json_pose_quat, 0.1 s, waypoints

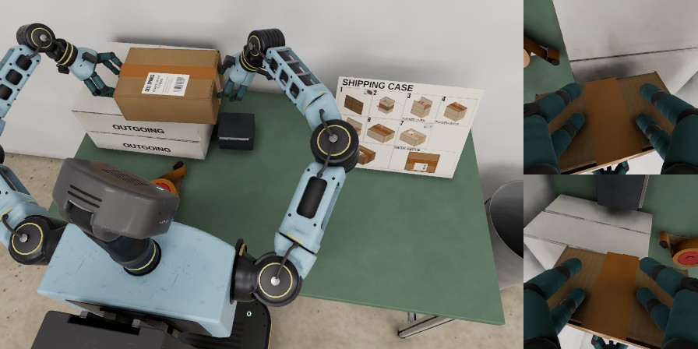R 605 -22 315, 17 54 -83, -96 -9 -26, 57, tips 19 -37 131, 19 37 131, -19 37 131, -19 -37 131. L 576 298 314, 26 -50 -83, 96 9 25, 58, tips 19 37 131, 19 -37 131, -19 -37 131, -19 37 131. Base. Camera -102 -253 1062, 50 10 -86, 16 -99 -2
{"right": {"position": [0.605, -0.022, 0.315], "rotation": [0.272, -0.731, 0.616, 0.114], "gripper": 0.057, "thumb": [0.019, -0.037, 0.131], "index": [0.019, 0.037, 0.131], "middle": [-0.019, 0.037, 0.131], "ring": [-0.019, -0.037, 0.131]}, "left": {"position": [0.576, 0.298, 0.314], "rotation": [0.281, 0.667, 0.684, -0.092], "gripper": 0.058, "thumb": [0.019, 0.037, 0.131], "index": [0.019, -0.037, 0.131], "middle": [-0.019, -0.037, 0.131], "ring": [-0.019, 0.037, 0.131]}, "base": [0.000, 0.000, 0.000]}

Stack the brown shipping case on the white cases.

{"right": {"position": [0.603, -0.013, 0.317], "rotation": [0.276, -0.726, 0.619, 0.115], "gripper": 0.058, "middle": [-0.019, 0.034, 0.131], "ring": [-0.019, -0.038, 0.131]}, "left": {"position": [0.576, 0.289, 0.316], "rotation": [0.285, 0.671, 0.678, -0.093], "thumb": [0.019, 0.038, 0.131], "middle": [-0.019, -0.034, 0.131], "ring": [-0.019, 0.034, 0.131]}, "base": [0.001, 0.002, -0.001]}
